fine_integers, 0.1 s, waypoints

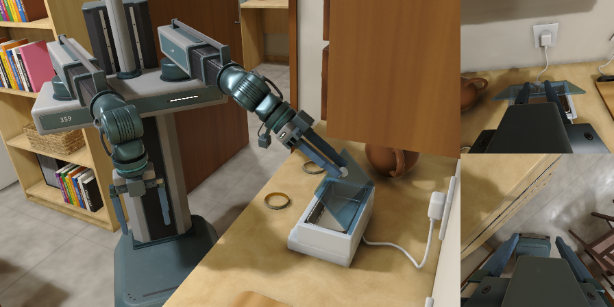R 636 -20 76, 0 0 -100, 0 -100 0, 80. L 726 386 173, 57 57 -59, 71 -70 0, 30. Camera 1373 26 625, -85 18 -49, 25 96 -9
63650,-1968,7609,-31382,-2,-6,8000,72638,38639,17348,-23343,-9719,-11849,3044

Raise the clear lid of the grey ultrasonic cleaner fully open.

63646,-1949,7597,-31426,-10,9,8000,71672,37820,18071,-23024,-9657,-12286,3044
